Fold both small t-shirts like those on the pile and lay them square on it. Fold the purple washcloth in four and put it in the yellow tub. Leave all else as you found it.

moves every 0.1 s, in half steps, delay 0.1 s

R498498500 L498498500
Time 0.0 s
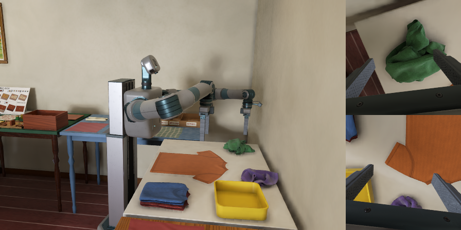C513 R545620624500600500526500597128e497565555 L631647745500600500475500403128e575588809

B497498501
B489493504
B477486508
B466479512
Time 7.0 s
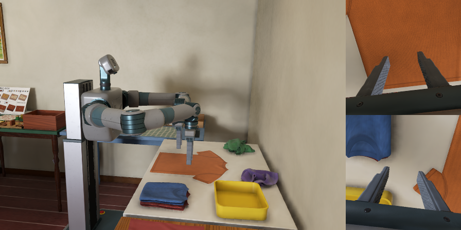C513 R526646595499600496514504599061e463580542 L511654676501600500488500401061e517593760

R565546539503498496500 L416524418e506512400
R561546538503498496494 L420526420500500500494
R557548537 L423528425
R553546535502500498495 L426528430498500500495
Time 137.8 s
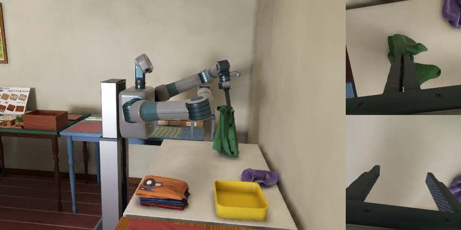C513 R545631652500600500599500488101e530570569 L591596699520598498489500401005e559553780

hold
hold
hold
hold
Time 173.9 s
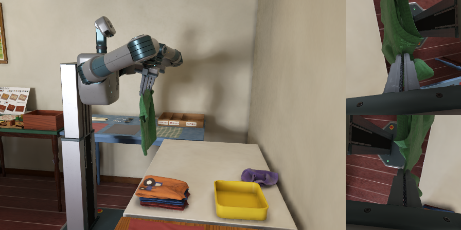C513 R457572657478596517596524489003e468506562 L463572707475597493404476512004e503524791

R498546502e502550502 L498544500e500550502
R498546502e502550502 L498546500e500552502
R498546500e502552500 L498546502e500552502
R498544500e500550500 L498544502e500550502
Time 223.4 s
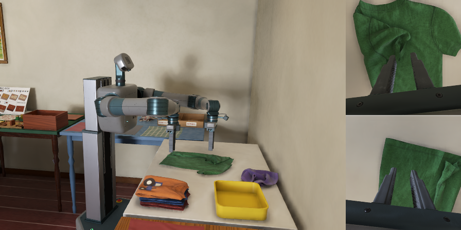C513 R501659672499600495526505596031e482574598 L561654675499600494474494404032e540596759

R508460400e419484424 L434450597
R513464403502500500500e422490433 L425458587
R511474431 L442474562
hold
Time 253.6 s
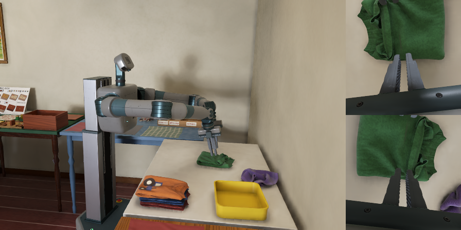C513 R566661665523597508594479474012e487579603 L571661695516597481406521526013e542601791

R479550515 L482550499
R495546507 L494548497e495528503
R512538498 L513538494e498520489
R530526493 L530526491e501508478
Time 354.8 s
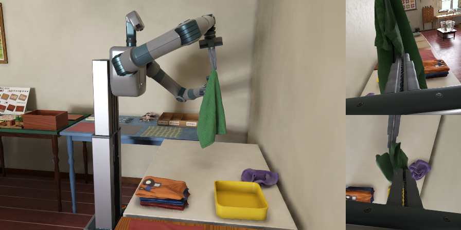C513 R560533670518598498598482489004e517486595 L556576678489509401401500511003e518592813

R497502495502498502500 L503494529519498497500
R497502495502498502500 L503494531523500498500
R496504497504498503500 L503494535527500496500e529432535
R496506497504500503500 L504492537529500497500e531426531
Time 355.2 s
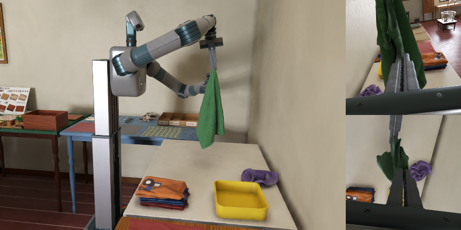C513 R560534670516599499598484490004e517487594 L557575683490520403401500511003e520585818

R497508495504500503500 L508490542531500497500
R497510495503500505500 L507488544533500497500
R496510497503498505500 L505486543535500497500
R496512497503500505500 L505486545535500495500
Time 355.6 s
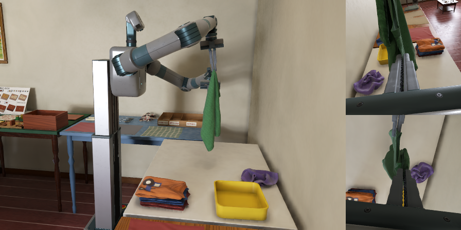C513 R560536669514599502599486489004e517489593 L559574690490537408401500510003e525573823

R496514497503500505500 L505484545537500496500
R496518497505500505500e501514492 L507482546539502496500
R498520500 L507480546539502496500
R498520500505498505500 L507478544539500496500
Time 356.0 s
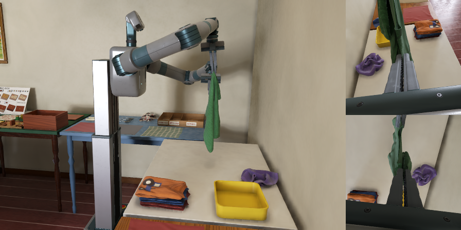C513 R560539669511599504599490489004e517491591 L560571698491557418401500511003e529560826

R498522502 L507476544539500496500
R497522504505500505500 L507474544541500496500
R497524506505500505500 L508474542541500496500
R497524506 L506474539539500496500
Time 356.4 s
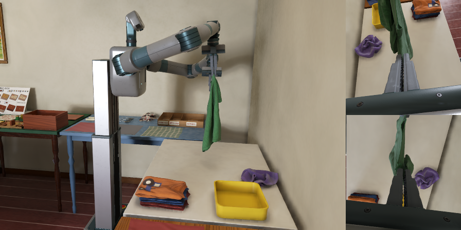C513 R560543670508599507599492489004e518494590 L562568705493574434401500511003e534547824

R497524508503500505500 L506472537537500496500
R498526510503500505500 L505472535537500496500
R498526512503500505500 L505472533537500496500
R498526512504500503500 L505474531535500495500e524434463
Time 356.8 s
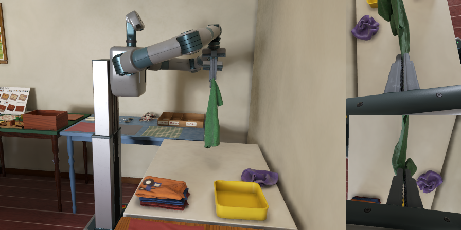C513 R560548671505599510599496489004e519497590 L563563712495587451401500510003e539535820

R498524510504500503500 L504474527533500495500
R498522512504500503500 L502474525531500497500
R498520512503498505500 L503476521529500497500
R498518512 L503478519527500498500
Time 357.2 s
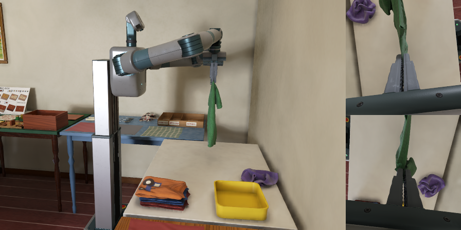C513 R561552673504599512599498489004e520501590 L564559716497595469401500510003e542524814

R498518512502500502500 L503480517525500498500
R498516510502500502500 L502482514523500498500
L498486510
hold
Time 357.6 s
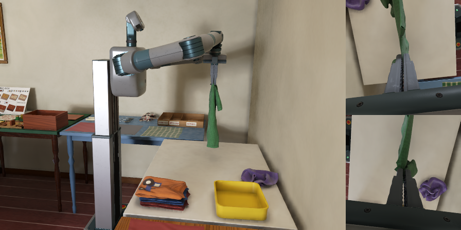C513 R561556676502599514599500490004e521503592 L565556719498598483401500511003e544517809

R496498499
hold
R496498499
hold
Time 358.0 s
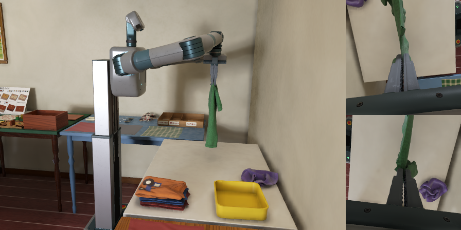C513 R561556676502599514599500490004e522503592 L565556719498599484401500510003e545516807

hold
hold
hold
hold
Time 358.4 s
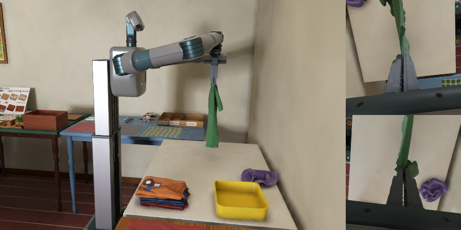C513 R561556676502599514599500490004e522504592 L565556719498599484401500510003e545516807

hold
hold
hold
hold
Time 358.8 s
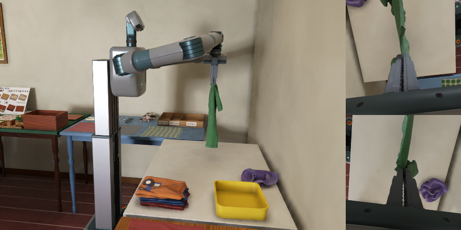C513 R561556676502599514599500490004e522504592 L565556719498599484401500510003e545516807

hold
hold
hold
hold
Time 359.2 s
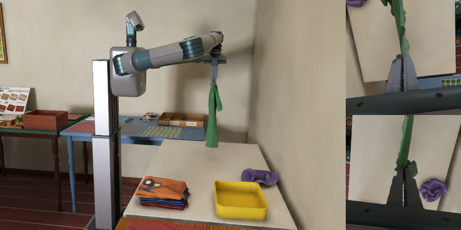C513 R561556676502599514599500490004e522504592 L565556719498599484401500510003e545516807

hold
hold
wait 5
R496508497506500499500
R496518497512500498500 L498496500
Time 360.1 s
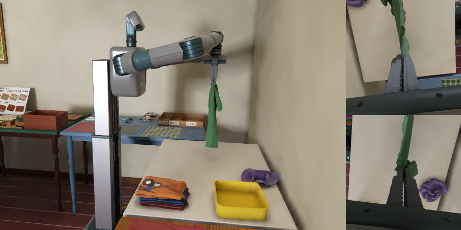C513 R561556676502599514599500490004e522504592 L565556719498599484401500510003e545516807

R496530499521500497500 L498496500498500500500
R498534500525500498500 L498494498
R498540502529500498500 L498494498498500500500
R497544506531500497500 L496494497498500500500
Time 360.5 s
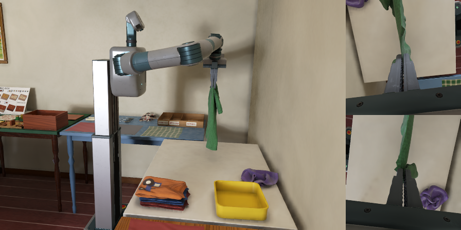C513 R561561676503596526599500490004e519510586 L565555719498599484401500511003e545516808

R496546510533500497500e469566451 L496492499496500499500
R498548512535500495500 L496492499
R499550516537500496500 L498490500496500501500
R500552522539500496500 L498492498496500501500
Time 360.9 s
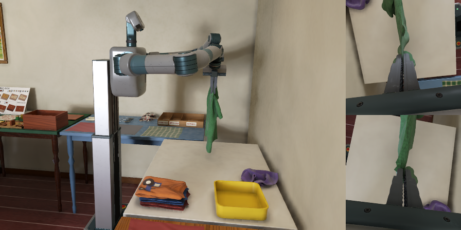C513 R561569678505589545599500490004e514521578 L565555719498598482401500511003e544516808

R500552526539500496500 L498492498
R501550531539500496500 L496492499496500499500
R501548535539500496500 L496490499496500499500
R500544538541500496500 L496490499496500499500
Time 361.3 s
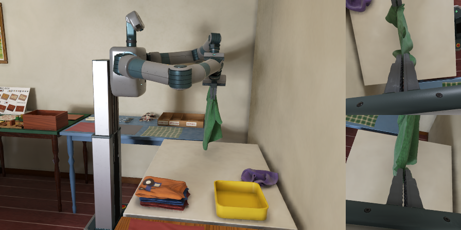C513 R562578683506576564599500490004e508535572 L565554718498598480401500511003e544516808

R502542541541500496500 L498490500496500501500
R502538541541500496500 L498490500
R503536543539502494500 L498490500496500501500
R503532545537502496500 L496490499496500499500
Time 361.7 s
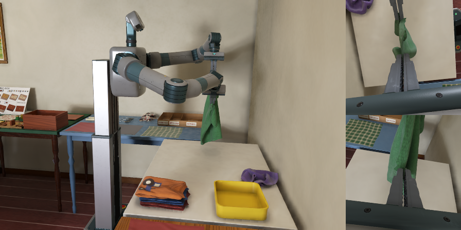C513 R562585690508558581600501490004e504550570 L565553718497598478401500511003e544517809

R503528545535502495500 L496490499496500499500
R503524543533500495500
R501520543531500495500 L498492500496500499500
R500518538527500496500 L498492500
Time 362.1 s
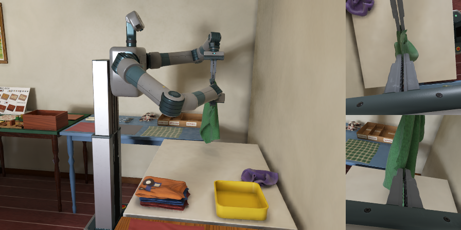C513 R563589698509540591599500490004e500565573 L565552718497597476401500511003e544517810

R500514536525500498500 L498492500
R501510533521500497516 L496492499498500500500
R501506520514502498500
hold
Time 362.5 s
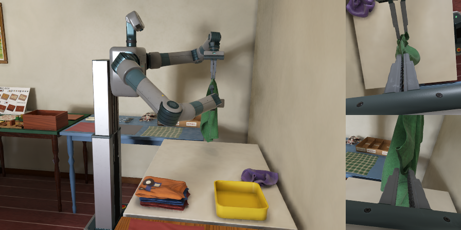C513 R564592703510526596599500490020e497578578 L565551717498597475401500511003e544517810

R498498502
R496498501500500500520 L498498500
hold
R498498498500500500504
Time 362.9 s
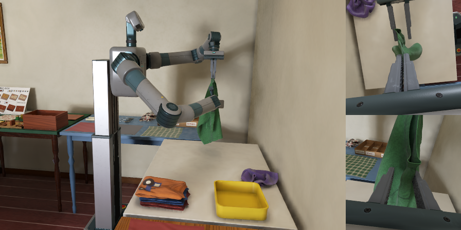C513 R564592704510524597599500489040e496580579 L565551717498597475401500510003e544517810

R497496481502500500500
R494494461502500500506
R490492438504500499500
R488490423506500499506
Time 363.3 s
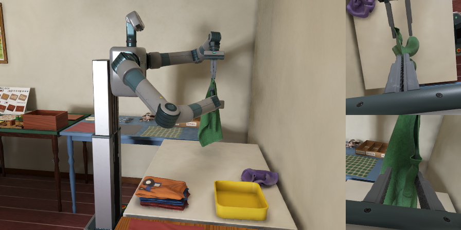C513 R564592700510523597599500489050e495580578 L565551718498597475401500511003e544517810

R489490417508500499500e455500466
R489490417508500499504
R490490425
R492492438504498499500
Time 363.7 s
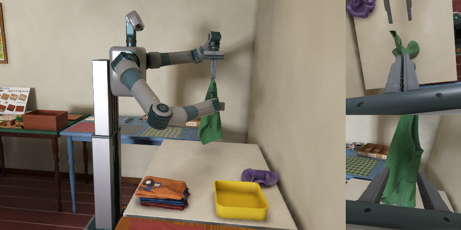C513 R562590686511519598599500489060e486580571 L565551717498597475401500511003e544517810

R494492461
hold
R496498497502500500500
hold
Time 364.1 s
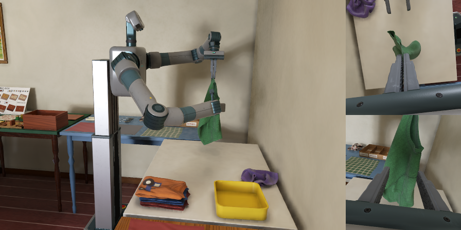C513 R561589679510518598599500490060e482579568 L565551717498597475401500511003e544517810

hold
hold
hold
R497498504
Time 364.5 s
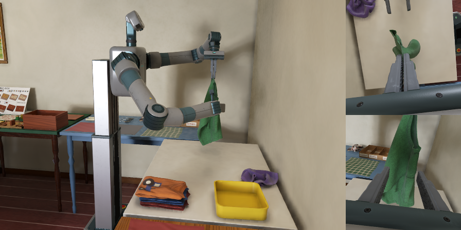C513 R561589679510517598599500489060e482580568 L565551717498597475401500511003e544517810

L495498503
hold
hold
hold
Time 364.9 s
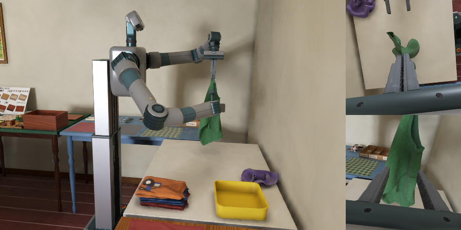C513 R561589679510517598599500490060e482580568 L565551718498597475401500511003e544517810

hold
R498498502
hold
hold
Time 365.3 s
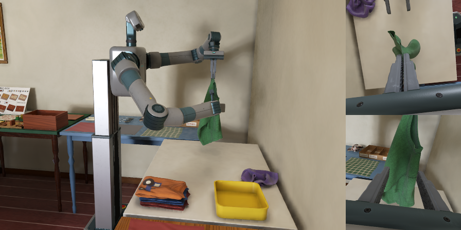C513 R561589680510517598599500490060e482580568 L565551718498597475401500511003e544517810

hold
hold
hold
hold
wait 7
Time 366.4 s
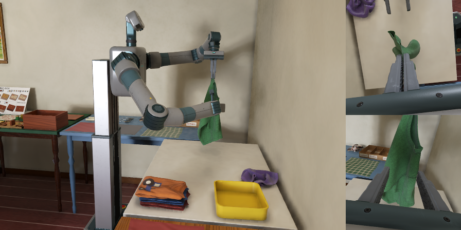C513 R561589680510517598599500490060e482580568 L565551718498597475401500511003e544517810

hold
hold
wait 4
R497498504500498500500 L498496502500506500500
R497500506500494500496 L498496502500512500500
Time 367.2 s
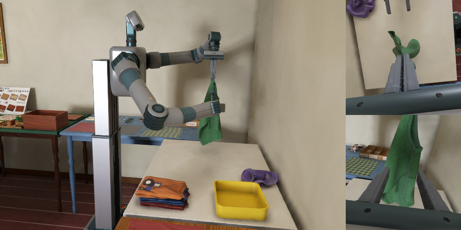C513 R561589680510517598599500490060e482580568 L565551718498597475401500511003e544517810

R497502508502492500500 L498498500500520500500
R496502510504490499495 L498498500500524500500
R496504510504488499500 L496500499500528500500
R496502512504486499497 L496498501500530500500
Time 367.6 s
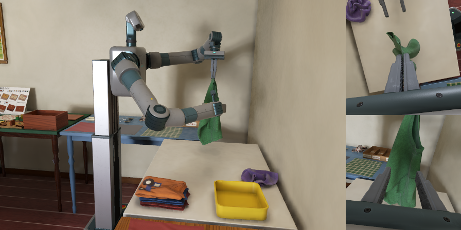C513 R561590681506515599600500494054e484581570 L565551717495597475402500522003e544517809

R496504512504486501500 L496498501500532500500
R496502512504486501497 L498498502500532500500
R496504512504484501500 L498498502500534500500
R498504510504484501500 L498498502500534500500e507498483
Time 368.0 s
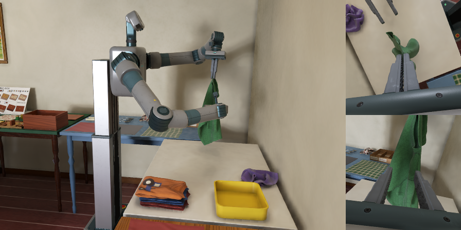C513 R561591682497513599600500503048e487583574 L565551717490597477408500540003e545518807

R496504512504484501500 L496498501500534500500e504486486
R496504510504486501496 L498498502500532500500e502476490
R496504512502488498500 L498496502500530500500
R496504510502488498500 L498496502500526500500
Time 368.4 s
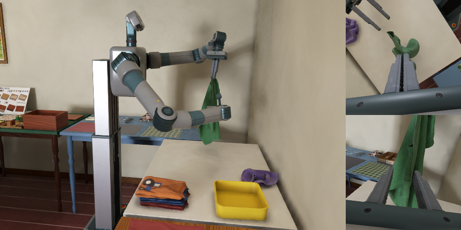C513 R561592684488510599599501512044e492585579 L565551717485597479418500558003e546516805

R496502510502490498500 L498496502500524500500e504490486
R497502508502490500500 L498498502500520500500
hold
L496500501498506500500
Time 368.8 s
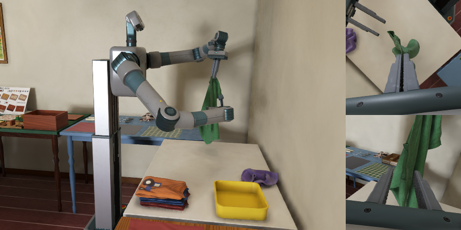C513 R561593685482509598598500518044e495585582 L565551718482597482427500568003e546514804

hold
hold
hold
hold
hold
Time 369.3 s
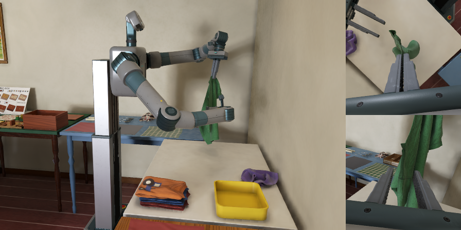C513 R560593686481509598598500519044e496585583 L565551718482597481428500570003e546514804

hold
hold
hold
hold
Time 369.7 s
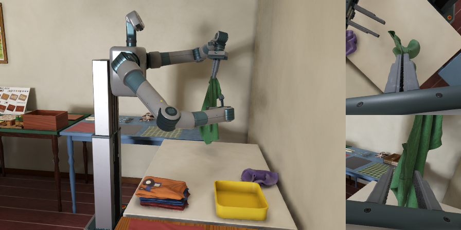C513 R561593685481509598598500519044e496585583 L565551718482597481428500570003e546515804

hold
hold
hold
hold
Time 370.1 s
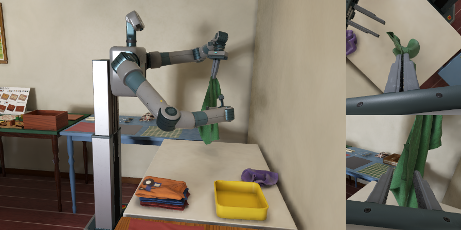C513 R561593685481509598598500519044e496585583 L565551718482597481428500570003e546515804

hold
R496500510500502500500
R497500518500506500500
R497500530500508500500
R497500534500510500500
R498500538500512500500
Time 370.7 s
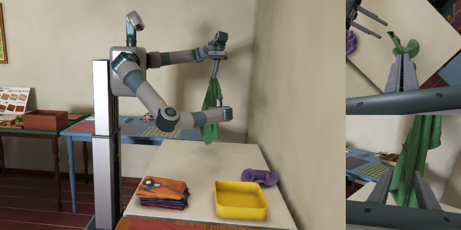C513 R561593689484509598599500516044e495586583 L565551718482597481428500570003e546515804

R498500540500514500500
R500500540500514500500
R498498540500512500500
R499498534500510498500
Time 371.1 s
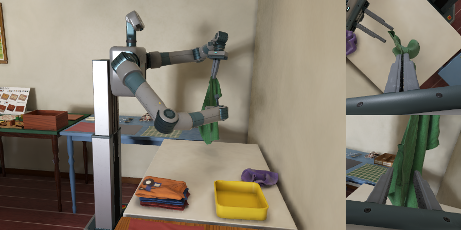C513 R561594695492509599600500508044e493588584 L565551718482597481428500570003e546515804

R500498528500508500500
R499498518500506500500
hold
hold
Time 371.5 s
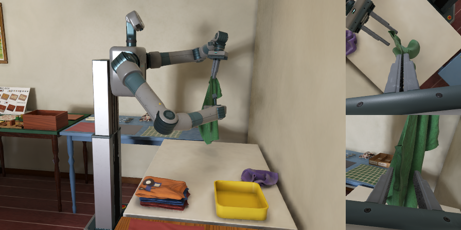C513 R561594700496509600600500504044e493590585 L565551718482597481428500570003e546515804

hold
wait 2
R498498500500500498489
hold
hold
